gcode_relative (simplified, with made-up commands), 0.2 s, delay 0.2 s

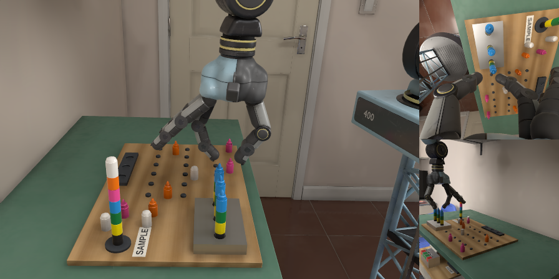R 513 15 149, 4 -1 -100, 94 -34 4, 27, tips 0 -26 176, 30 124 157, 0 24 178, -30 125 157. Camera 679 599 425, -20 -90 -39, -98 21 3

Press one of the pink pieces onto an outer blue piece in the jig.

G91 G1 X-13.9 Y-39.1 Z-16.2 A0.0 B0.0 C0.0 S27.9
